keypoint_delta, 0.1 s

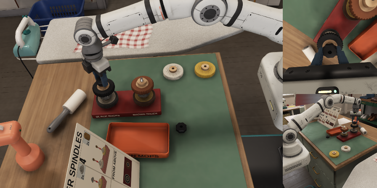R -227 731 702, 0 100 1, 66 1 -75, 36. Base. Camera 903, -8 76 65, 99 10 0

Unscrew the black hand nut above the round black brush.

R500500500518501465482500535 B500500500
